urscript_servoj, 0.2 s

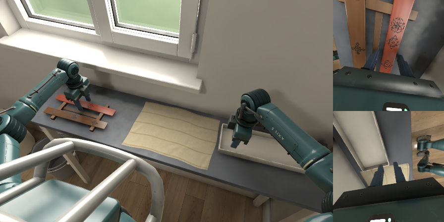R joints 114 44 -111 89 -73 86 -47, 508 -249 120, 0 0 -100, -100 3 0, 28. L joints 78 48 -70 60 77 -95 -83, 567 417 26, 1 0 -100, 100 -5 1, 52. Torso joints 278. Base. Camera 67 -121 758, 61 17 -78, 29 -96 1
servoj([1.9892, 0.7701, -1.9458, 1.5506, -1.2726, 1.5020, -0.8261]) # right
rq_move(190) # right
servoj([1.3586, 0.8388, -1.2289, 1.0397, 1.3520, -1.6495, -1.4501]) # left
rq_move(133) # left
set_torso([0.278])
set_base([0.000, 0.000, 0.0000])

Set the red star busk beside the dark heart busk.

rq_move(191) # left
